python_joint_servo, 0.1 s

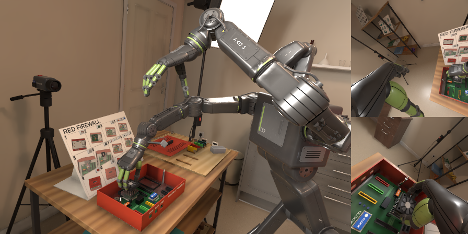R joints 83 15 -103 51 103 -38 -14, 654 -46 83, -1 0 -100, 70 71 0, 44, tips 15 17 124, 24 77 125, 6 76 125, -10 43 56, -22 42 51. L joints 111 23 -69 72 71 -99 45, 578 122 478, 0 0 -100, -100 0 0, 96, tips 15 12 123, 21 -106 124, 4 -106 125, -13 -107 122, -28 -104 102. Torso joints 441. Base. Camera 708 723 568, -25 -93 -25, -97 23 11
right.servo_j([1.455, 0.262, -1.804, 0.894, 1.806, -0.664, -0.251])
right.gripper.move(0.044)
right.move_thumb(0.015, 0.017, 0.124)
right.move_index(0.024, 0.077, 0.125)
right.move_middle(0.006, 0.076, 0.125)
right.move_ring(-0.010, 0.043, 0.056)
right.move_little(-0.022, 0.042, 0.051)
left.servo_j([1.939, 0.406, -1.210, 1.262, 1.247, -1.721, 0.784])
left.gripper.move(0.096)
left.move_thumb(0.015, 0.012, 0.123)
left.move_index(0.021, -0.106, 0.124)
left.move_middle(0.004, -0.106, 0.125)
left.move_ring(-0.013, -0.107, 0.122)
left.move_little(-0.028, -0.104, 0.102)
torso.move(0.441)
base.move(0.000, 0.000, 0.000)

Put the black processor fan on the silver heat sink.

right.servo_j([1.437, 0.264, -1.804, 0.888, 1.794, -0.643, -0.256])
right.gripper.move(0.029)
right.move_thumb(0.017, 0.047, 0.116)
right.move_index(0.023, 0.062, 0.122)
right.move_middle(0.005, 0.060, 0.120)
right.move_ring(-0.010, 0.044, 0.055)
right.move_little(-0.021, 0.042, 0.051)
